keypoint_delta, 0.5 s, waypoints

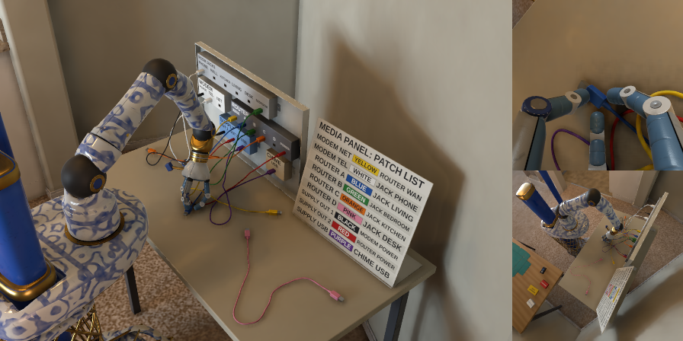R -215 1230 1447, -19 87 -46, 32 50 80, 25, tips 0 -19 147, 18 10 147, -18 10 146. Base. Camera 2030, 0 60 80, 100 0 0

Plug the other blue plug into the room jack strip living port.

R501503502497498494502505506t500500499i502507502m499508502 B500500500
